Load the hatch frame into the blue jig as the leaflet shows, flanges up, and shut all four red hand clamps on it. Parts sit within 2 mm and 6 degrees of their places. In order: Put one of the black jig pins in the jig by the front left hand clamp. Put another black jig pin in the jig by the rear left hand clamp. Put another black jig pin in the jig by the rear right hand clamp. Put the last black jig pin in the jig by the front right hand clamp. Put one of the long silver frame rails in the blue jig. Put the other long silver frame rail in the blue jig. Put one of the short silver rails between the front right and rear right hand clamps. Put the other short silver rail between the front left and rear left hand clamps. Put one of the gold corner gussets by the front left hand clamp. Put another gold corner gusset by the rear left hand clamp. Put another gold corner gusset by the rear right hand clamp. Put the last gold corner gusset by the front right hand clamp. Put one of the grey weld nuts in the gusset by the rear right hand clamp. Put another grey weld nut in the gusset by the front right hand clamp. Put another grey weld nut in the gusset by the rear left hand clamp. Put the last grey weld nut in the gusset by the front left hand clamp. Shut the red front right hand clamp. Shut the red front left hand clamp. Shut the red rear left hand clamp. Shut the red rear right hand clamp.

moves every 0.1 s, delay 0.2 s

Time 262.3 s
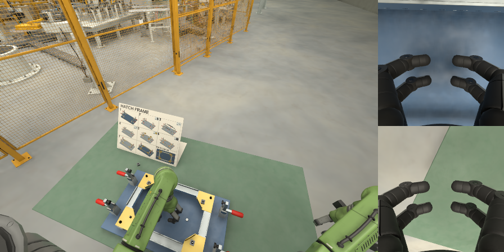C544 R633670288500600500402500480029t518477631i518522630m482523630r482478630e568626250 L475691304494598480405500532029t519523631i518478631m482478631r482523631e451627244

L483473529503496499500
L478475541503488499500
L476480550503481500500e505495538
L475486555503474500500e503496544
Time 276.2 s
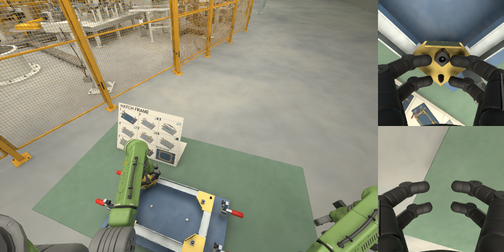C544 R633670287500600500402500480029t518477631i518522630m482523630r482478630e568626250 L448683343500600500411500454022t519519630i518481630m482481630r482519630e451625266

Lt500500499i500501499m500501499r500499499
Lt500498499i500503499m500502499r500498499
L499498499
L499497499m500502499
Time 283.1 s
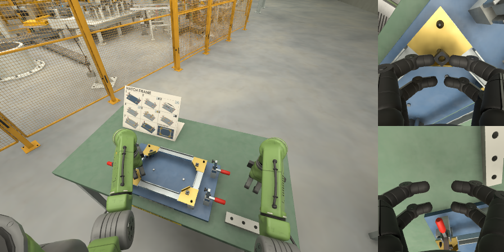C544 R573669331500600500445500417029t518477631i518522630m482523630r482478630e556625258 L436678351500600499456501590018t519518630i518484631m482487629r482513629e447628276

hold
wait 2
L501499499
hold
hold
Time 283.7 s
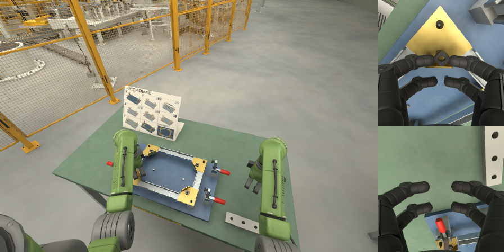C544 R573669331500600500445500417029t518477631i518522630m482523630r482478630e555625259 L436679351500600500456500590018t519518630i518484631m482487629r482513629e447629276

hold
L502500497500502500500
L503501496500503500500
L502502497
L501502498
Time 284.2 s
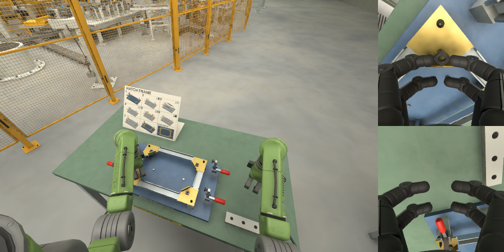C544 R573669331500600500445500417029t518477631i518522630m482523630r482478630e555625259 L437679351500600500457500590018t519518630i518484631m482487629r482513629e448629276

L500503499
L500504499
L500505499
L500505499
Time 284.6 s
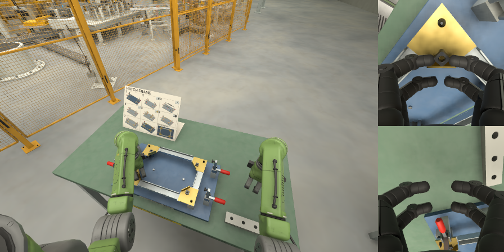C544 R573669331500600500445500417029t518477631i518522630m482523630r482478630e555625259 L437680350500600500458500591018t519518630i518484631m482487629r482513629e448629275

L500505499t500498500i500505498
L500505499
L500505499
L500504499t500496499m500502500r500499500
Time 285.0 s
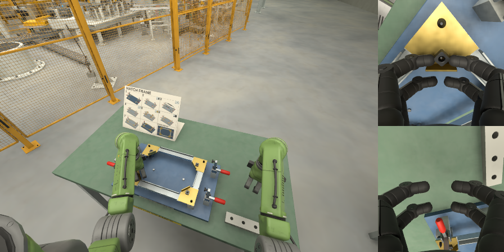C544 R573669331500600500445500417029t518477631i518522630m482523630r482478630e555625259 L437683350500600500458500591018t519518631i518484631m482487629r482513629e448630275

L499503499
L499503500t500498499m500501500
Li500502500m500499500
L499500499t500499500r500501501
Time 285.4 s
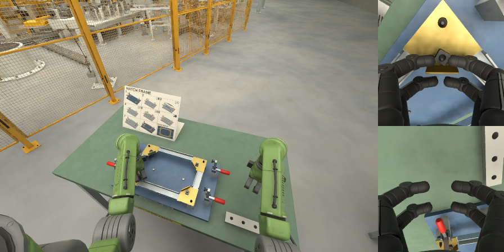C544 R573669331500600500445500417029t518477631i518522630m482523630r482478630e555625259 L437684350500600500458500591015t519516631i518485630m482488629r482512629e448631275

Lt500501500i500501500m500497501r500502501
Lm500498501
hold
Lt500499500i500501500m500501500r500499500
